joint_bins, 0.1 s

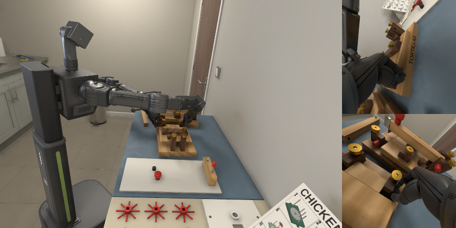R joints 92 60 -104 58 124 -74 -53, 535 -438 906, -30 -3 -95, 64 73 -22, 10, tips 13 23 104, 13 52 106, 5 38 52, -8 36 47, -18 35 43. L joints 76 -14 -92 78 57 -39 5, 397 -320 904, 26 -23 -94, 6 97 -22, 0, tips 12 -34 103, 20 -40 105, 5 -40 105, -8 -34 51, -18 -34 46. Torso joints 681. Base. Camera -375 -1063 1469, 71 58 -41, 66 -74 10

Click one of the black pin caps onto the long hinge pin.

127 126 129 122 129 126 125 43 128 128 128 128 128 128 128 128 128 128 128 128 128 128 128 128 128 128 128 128 128 128 0 128 128 128 128 128 128 128 128 128 128 128 128 128 128 128 128 128 128 128
